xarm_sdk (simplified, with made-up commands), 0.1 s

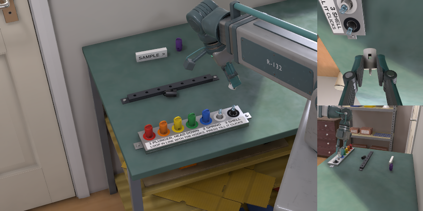R 374 -308 104, -33 -15 -93, 64 -76 -10, 21. Base. Camera 82 825 1059, 31 -67 -67, -92 -38 -5
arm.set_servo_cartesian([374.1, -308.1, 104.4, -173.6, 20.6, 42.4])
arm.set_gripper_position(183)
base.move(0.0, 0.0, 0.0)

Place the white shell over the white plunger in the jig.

arm.set_servo_cartesian([389.8, -254.3, 88.4, -177.6, 37.8, 37.9])
arm.set_gripper_position(0)
base.move(-0.1, -0.1, 0.0)
